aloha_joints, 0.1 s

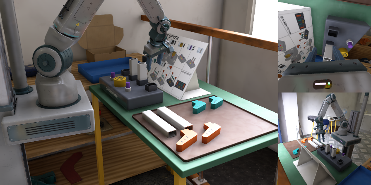R joints 27 32 46 116 5 32 -104, 506 171 186, 4 44 -90, -92 -34 -21, 54. Torso joints 548. Base. Camera 37 -1063 560, 28 89 -36, 95 -31 -2
[0.478, 0.550, 0.805, 2.028, 0.084, 0.563, -1.823, 0.49, 0.548, 0.000, 0.000, 0.000]

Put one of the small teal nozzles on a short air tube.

[0.354, 0.504, 0.677, 2.027, -0.109, 0.501, -1.825, 0.41, 0.548, 0.000, 0.000, 0.000]
